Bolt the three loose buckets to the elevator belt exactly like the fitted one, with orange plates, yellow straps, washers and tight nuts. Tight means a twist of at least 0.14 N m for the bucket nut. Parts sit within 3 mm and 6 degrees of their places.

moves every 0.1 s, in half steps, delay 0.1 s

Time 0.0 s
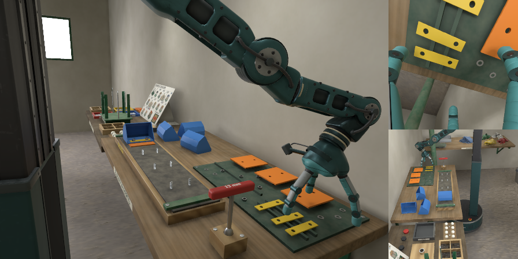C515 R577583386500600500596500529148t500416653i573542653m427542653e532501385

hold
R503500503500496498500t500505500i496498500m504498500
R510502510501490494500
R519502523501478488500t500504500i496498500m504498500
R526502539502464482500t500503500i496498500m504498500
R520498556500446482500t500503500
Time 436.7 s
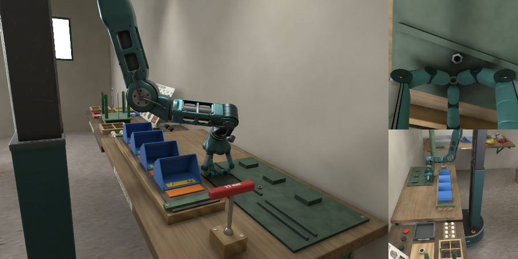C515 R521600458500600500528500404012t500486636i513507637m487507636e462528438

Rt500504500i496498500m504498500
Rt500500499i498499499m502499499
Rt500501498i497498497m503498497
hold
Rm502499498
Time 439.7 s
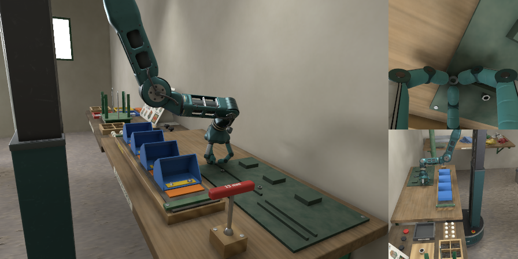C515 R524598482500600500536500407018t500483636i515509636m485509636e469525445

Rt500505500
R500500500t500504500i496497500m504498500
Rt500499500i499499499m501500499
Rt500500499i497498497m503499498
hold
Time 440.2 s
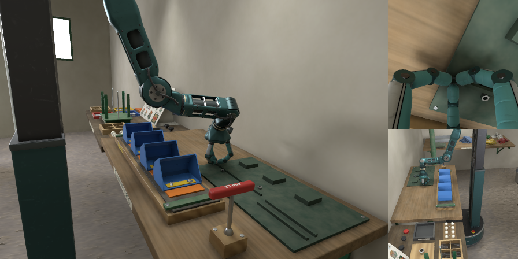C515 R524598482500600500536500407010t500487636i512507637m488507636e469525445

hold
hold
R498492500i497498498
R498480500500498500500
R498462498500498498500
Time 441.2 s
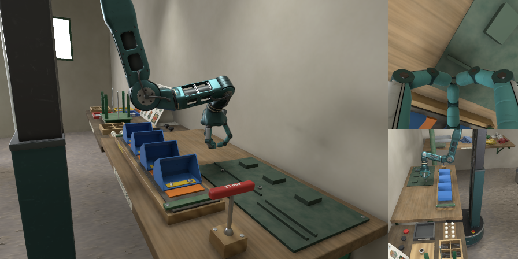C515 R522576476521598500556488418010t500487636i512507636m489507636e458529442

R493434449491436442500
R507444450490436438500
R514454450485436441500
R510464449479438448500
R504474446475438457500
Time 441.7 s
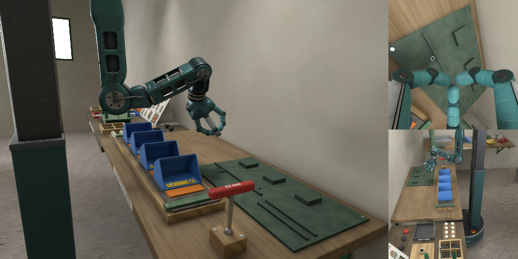C515 R523561462564575516575444464010t500487636i512507636m489507636e439530436

R500482445469438464500
R496490446465438472500
R492496445464438477500
R486502444462436485500
R482506443461436491500
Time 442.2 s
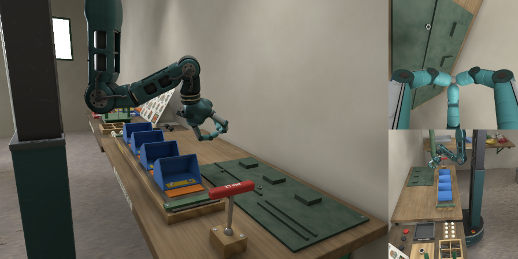C515 R522558449568566533563425520010t500487636i512507636m489507636e433530437

R478512444461434499500
R474518443460432505500
R470520442460428513500
R466522443463424520500
R459524446465422529500
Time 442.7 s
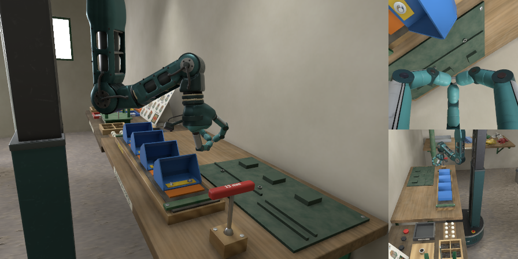C515 R514562433539582542533445577010t500487636i512507636m489507636e437530437

R454524449467422536500
R451524452472424543500
R450526458474426550500
R451526462477428554500
R455528465481432555500
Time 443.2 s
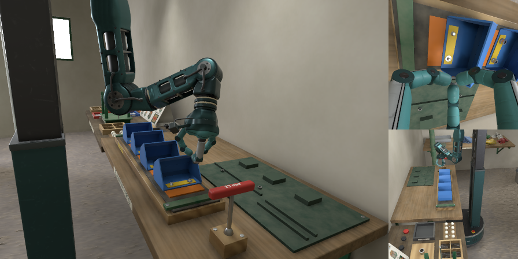C515 R499569419477594525485471594010t500487636i512507636m489507636e447530435

R465534474485442548500
R473540482487452538500
R481534494493470523500
R487526505497486512500i498499499
R494514507
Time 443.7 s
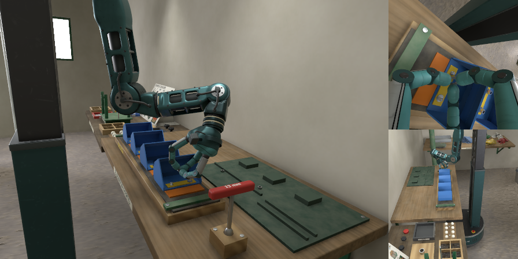C515 R490579414440580497455470584010t500487636i512507636m489507636e451530436

hold
R500500500
hold
R500502500
R495508505
R488516508
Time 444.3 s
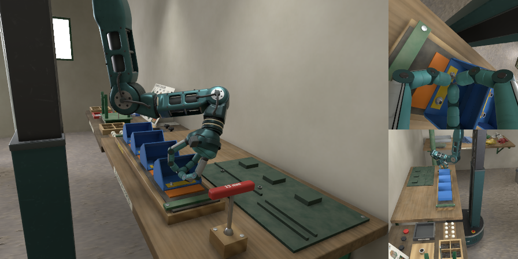C515 R490580414440580497455470584010t500487636i512507636m489507636e451530436

R483522511
R481526512
R486526509
R492520506
R497512503
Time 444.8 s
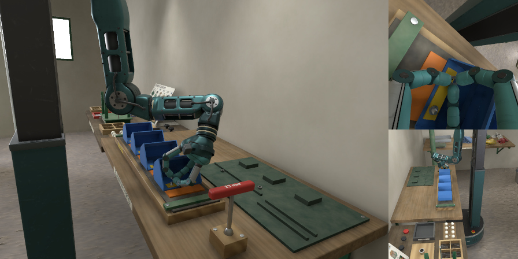C515 R486586417440580497455470584010t500487636i512507636m489507636e447530436

hold
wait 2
R500502500
R500504500
R500504500
R500504500
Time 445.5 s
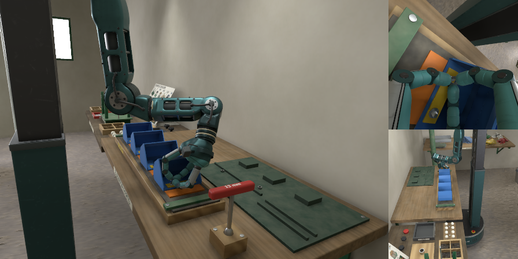C515 R486587417440580497455470584010t500487636i512507636m489507636e447530436

hold
hold
R498500500
R496500499
R496500499
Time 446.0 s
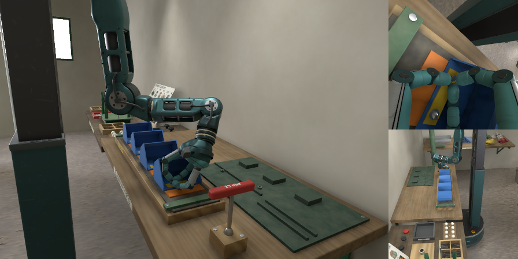C515 R485588417440580497455470584010t500487636i512507636m489507636e446530436

R496500499i499499499m501499499
Ri500499500m500499500
Rt500499500i501500500m499500500
Rt500498500i501501500m499501500
Rt500497500i502501500m498501500
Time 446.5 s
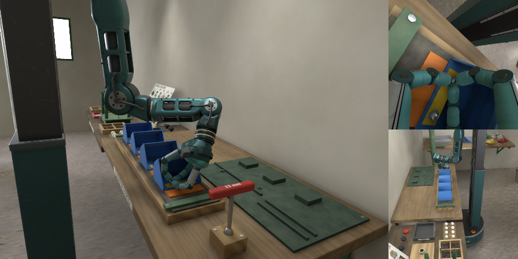C515 R485588417440580497455470584010t500487636i512507636m488507636e446530436

Ri503501500m498501500
hold
Ri503502501
Ri503502501
Ri503502502
Ri504502502
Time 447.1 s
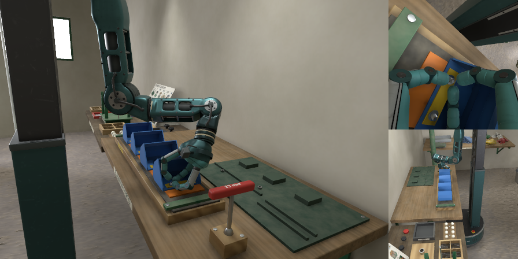C515 R485588417440580497455470584015t500484636i513508636m486508636e446530436

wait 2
R500490492i504502502
R504478484t500497500i506504502m498501500
R507460479498502498500t500496501i508505502m496502501
R515444479499504494500i503502500
R530432493502514482500t500498500i500500499
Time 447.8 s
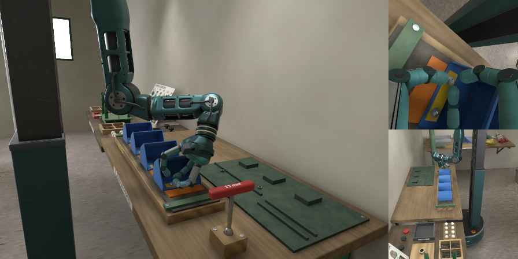C515 R486581413441580497456471585024t500481636i520511638m484509636e447530436

R547430511505528468500i498499499
R565452531510542457500t500499500
R578480546515552450500
R582494554518558447500
R584498554520562447500
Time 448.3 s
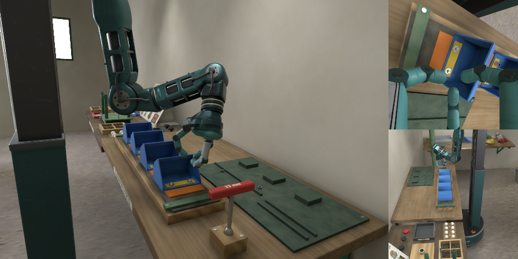C515 R501570419471594517474476593025t500480636i519511637m482510637e451530435

R585496552526564450500
R583492548529564455500
R581486541532568458500
R578482536534572459500
R573476529539574462500
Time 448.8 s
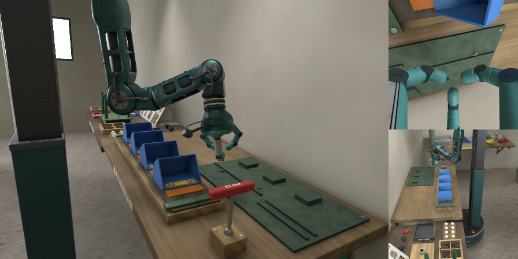C515 R525568433530587538516456588025t500479636i519511637m482510637e449530435

R567470521543574465500
R559468511546576469500
R552470504549576474500
R542474495554578478500
R533478491557578482500
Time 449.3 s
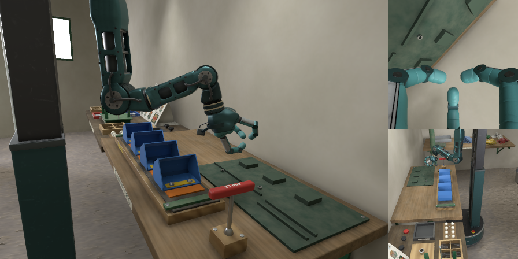C515 R544559438578556527544419539025t500479636i519511637m482510637e444530436

R522484486560576487500
R510492484561574491500
R499502485564572496500
R494508488566572499500
R487518495567570503500
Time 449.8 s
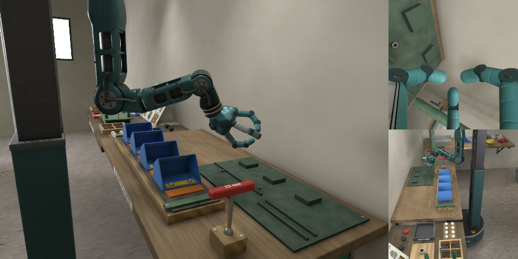C515 R550555434591541491534416459025t500479636i519511637m482510637e439530437

R479524501568566507500
R473530508572564510500
R469534518573562513500
R467536529574558517500
R465534537574554519500
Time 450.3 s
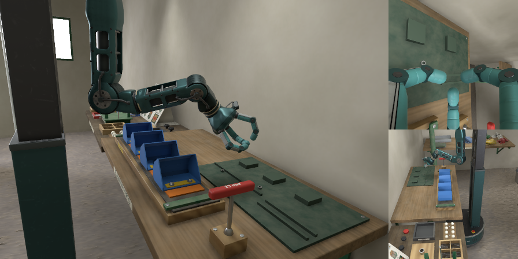C515 R543564435571564472489470405025t500479636i519511637m482510637e434530436

R465532547575552521500
R464530558577550524500
R464522566576546526500
R466514568572540525500
R471508563565534523500
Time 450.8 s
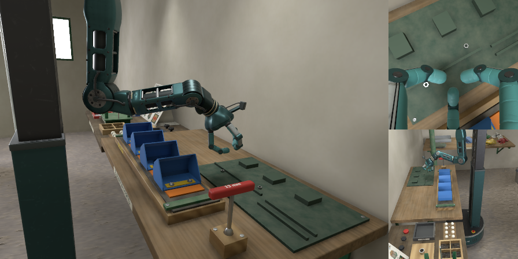C515 R534571449548588496450524417025t500479636i519511637m482510637e431530436

R480502553555528521500
R487498538538518515500
R493500523523510507500
R495500511
R497500503504500501500
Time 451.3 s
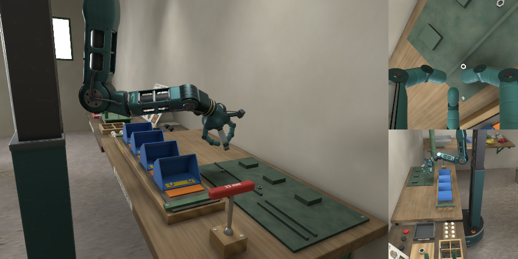C515 R528572463536590526428544446025t500479636i519511637m482510637e429529436

hold
hold
hold
R500510500e502510500
R500526500e502526500
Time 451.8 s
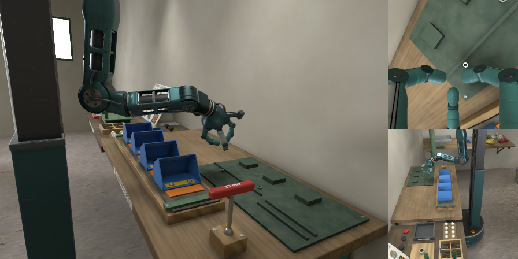C515 R528572463536589527428545447025t500479636i519511637m482510637e428529436

R500540500e500538500
R502550500e500542500
R500550500e500542500
R500544500e500542500
R500540498e500542500
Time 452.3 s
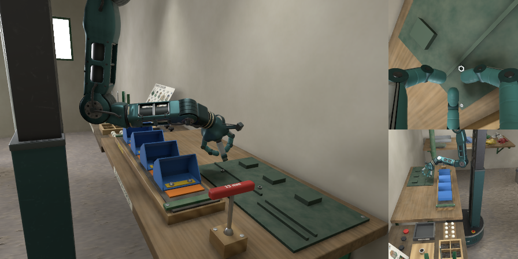C515 R528583463536589527428545447025t500479636i519511637m482510637e429539436

R500536498e500542500
R500524500e500538500
hold
hold
hold
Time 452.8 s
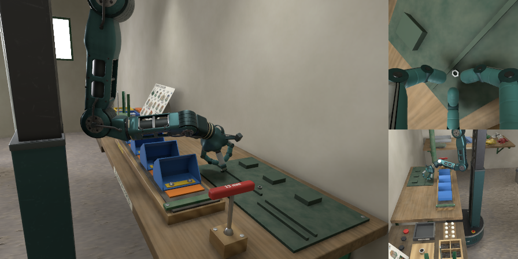C515 R528591463536589527428545447025t500479636i519511637m482510637e428548436

hold
hold
R506508508500502500500
R513518515498504502500
R515528516
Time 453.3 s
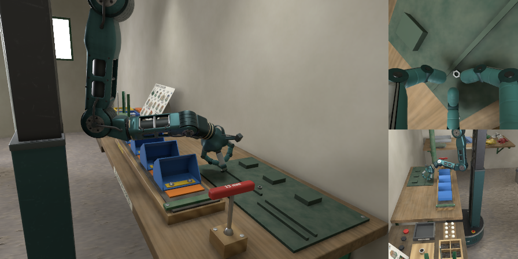C515 R529593465536590526427544448025t500479636i519511637m482510637e430548436

R512532511
R505528505
R502518502
R500508500
hold
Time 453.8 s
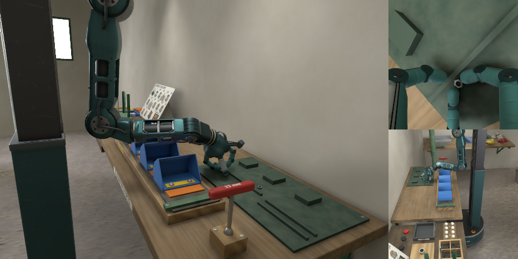C515 R531598466536590526427544448024t500479636i518510636m483510636e432548435

hold
Rt500503500i498499501m502499501
Rt500505500i496498501m504498501
hold
Rt500504500i496498500m504498500
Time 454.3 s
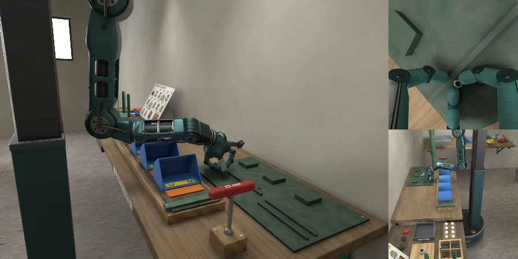C515 R531598466536590526427544448017t500483636i515509636m486508636e432548435

Rt500504500i496498500m504498500
Rt500504500i500500501m500500501
Rt500504500m500500499
Rt500504500m500500499
Rt500504500
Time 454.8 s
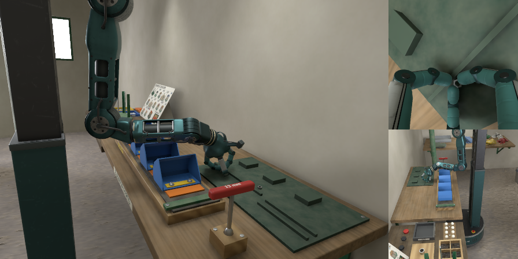C515 R531598466536590525427544448012t500489636i514508636m486508636e432548435

R500506500500500500500t500504500
Rt500504500
R498506500t500504500
Rt500501500i499499499
Rt500502498i496498497m503498498
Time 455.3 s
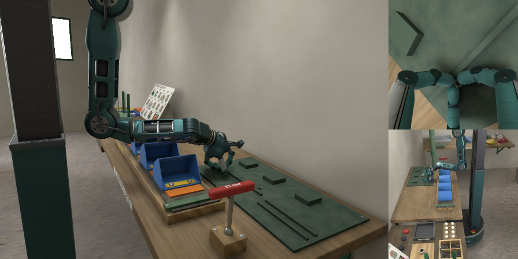C515 R531598466537589526427545448010t500492637i514508637m486508636e432548435

Ri495497497m504498498
hold
hold
R498498500
R498492500500498500500
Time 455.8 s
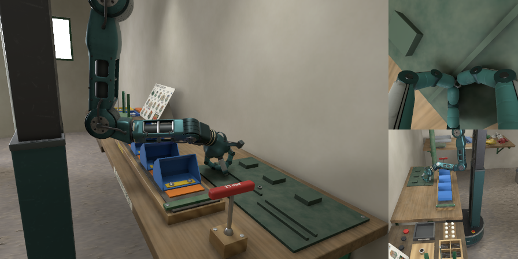C515 R531598466536590526427544448009t500493635i514508636m486508636e432548435

R500490500502488498500
R502492500506476499500
R502492500511456498500
R504492501515440495500
R508492502518426494500
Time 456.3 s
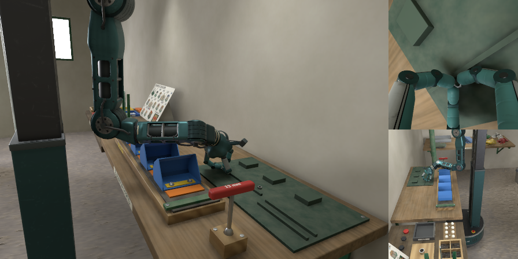C515 R531596467530587539442549434009t500493635i514508637m486508637e436549436

R508494502520418492500
R508496502520418494500
R508496502518422494500
R506496501515432495500
R503498503513446499500
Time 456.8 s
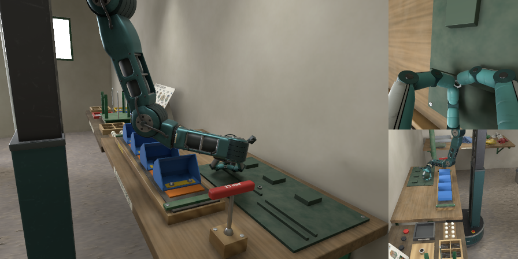C515 R532594468497577564501564423009t500493635i513508637m486508637e468545431

R500502502508464500500
R498506502504480499500
R498510502500492500500
R500510502
R500508500t500498500i497498498m503498498
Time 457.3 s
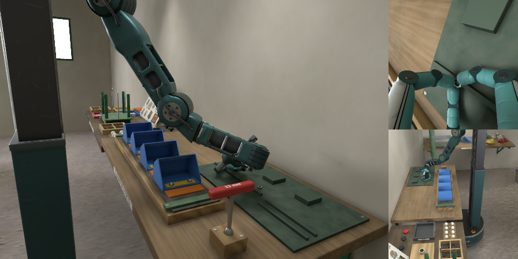C515 R532595468483573566519568429009t500493635i513508637m486508637e487535428

Rt500493501i500500499m500500499
Rt500489502i502501500m498501500
Rt500490501i503502500
Rm498501500
Rt500498500
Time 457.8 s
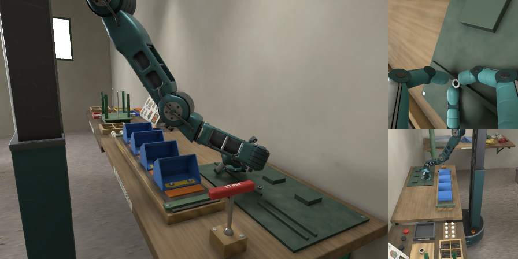C515 R532596468483573566519568429019t500482636i515509636m484509637e487535428

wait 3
R498500502
R497500503t500503500i498499500m502499500
R497500503t500505500i496497500m504498500
Rt500505500m504498500
Rt500504500i496497500m504498500
